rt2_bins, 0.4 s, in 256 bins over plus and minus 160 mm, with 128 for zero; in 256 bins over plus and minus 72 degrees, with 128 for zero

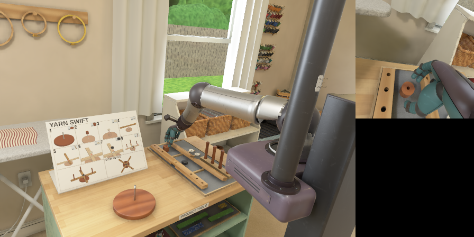R 780 84 844, 4 25 -97, 98 -18 0, 52, tips 14 14 124, 23 81 125, 6 80 125, -10 40 66, -22 39 59. Camera -418 611 1479, 85 -40 -35, -40 -91 9

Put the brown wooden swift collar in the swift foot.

0 130 130 110 128 128 128 117 128 128 128 128 128 128 128 128 128 128 128 128 128 128 128
